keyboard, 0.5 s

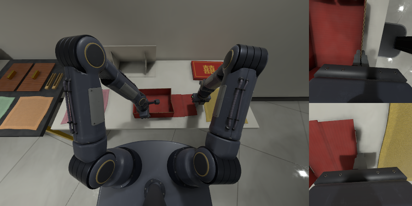R 305 762 425, 0 100 0, 100 0 3, 0. L -40 720 327, 20 98 3, 3 2 -100, 2. Base. Head 0 60. Camera 776, 0 87 50, 100 0 0

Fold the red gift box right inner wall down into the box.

R> a3 r8 s1 k1 j13
